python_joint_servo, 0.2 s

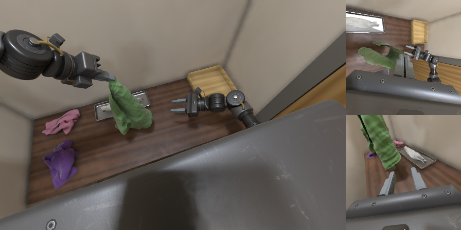R joints 4 22 -3 87 -64 3 10, 473 -158 163, 41 87 -29, 90 -43 0, 40. L joints 104 34 -102 123 -45 -7 -14, 493 59 437, 24 -57 -79, -28 -82 50, 2. Torso joints 943. Base. Camera 110 -21 819, 43 -16 -89, -34 -94 0
right.servo_j([0.067, 0.379, -0.050, 1.521, -1.126, 0.045, 0.172])
right.gripper.move(0.040)
left.servo_j([1.810, 0.600, -1.787, 2.149, -0.778, -0.123, -0.248])
left.gripper.move(0.002)
torso.move(0.943)
base.move(0.000, 0.000, 0.000)

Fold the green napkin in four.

right.servo_j([0.066, 0.379, -0.050, 1.522, -1.126, 0.045, 0.173])
left.servo_j([1.798, 0.630, -1.790, 2.091, -0.725, 0.039, -0.260])
left.gripper.move(0.003)
